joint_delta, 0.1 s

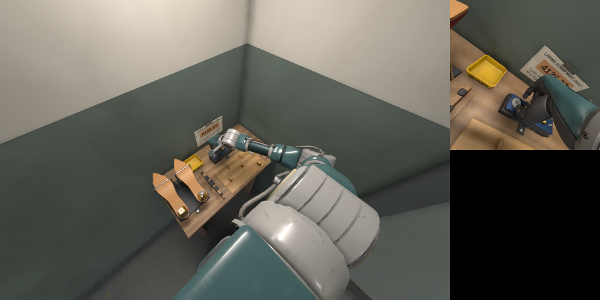R joints 2 51 -21 96 33 -45 25, 494 -330 882, 0 0 -100, 100 1 0, 8, tips 22 33 123, 15 69 125, 6 44 74, -10 41 66, -21 39 59. Torso joints 871. Base. Head -42 55. Camera 106 -53 1581, 42 -38 -82, -67 -74 0

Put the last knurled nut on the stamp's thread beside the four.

R453559519500562554474510t494490501i500501500m500499500r500500499l500500500 B500500500
